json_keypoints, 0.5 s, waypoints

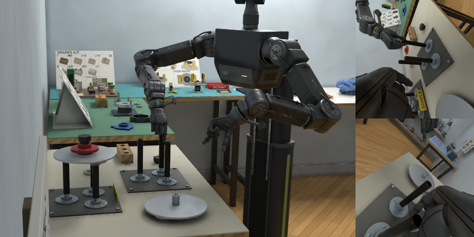R 463 -38 151, 0 0 -100, 42 91 0, 14, tips 11 20 104, 16 56 106, 5 37 59, -8 35 52, -18 34 47. L 481 285 201, 57 0 -82, 0 100 0, 61, tips 13 11 103, 13 -89 104, 5 -37 63, -8 -34 56, -18 -33 50. Base. Camera 1575 1510 649, -59 -78 -21, -80 60 2
{"right": {"points": [463.4, -38.3, 270.6, 456.1, -53.4, 150.6, 470.4, -22.7, 150.6], "thumb": [11.2, 20.4, 104.1], "index": [15.9, 56.3, 105.7], "middle": [5.0, 37.3, 58.9], "ring": [-8.4, 34.7, 52.0], "little": [-18.4, 34.0, 47.3]}, "left": {"points": [412.3, 284.8, 299.7, 481.3, 325.2, 201.5, 481.2, 244.4, 201.4], "thumb": [12.7, 10.6, 103.2], "index": [12.6, -88.8, 103.8], "middle": [4.8, -36.8, 62.7], "ring": [-8.4, -33.7, 55.8], "little": [-18.3, -32.7, 50.3]}, "base": [0.0, 0.0, 0.000]}

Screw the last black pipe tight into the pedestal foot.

{"right": {"points": [463.4, -38.2, 270.6, 459.1, -47.0, 150.6, 467.5, -28.9, 150.6], "thumb": [9.0, 35.8, 103.4], "index": [20.9, 39.5, 102.7], "middle": [5.0, 37.2, 58.0], "ring": [-8.5, 34.6, 52.0], "little": [-18.2, 34.0, 47.4]}, "left": {"points": [412.5, 284.9, 299.6, 481.5, 325.4, 201.4, 481.3, 244.1, 201.4], "thumb": [12.6, 10.3, 103.3], "index": [13.0, -89.0, 104.2], "middle": [4.8, -36.7, 62.6], "ring": [-9.0, -33.9, 55.8], "little": [-18.1, -32.5, 50.7]}, "base": [0.0, -0.1, 0.000]}
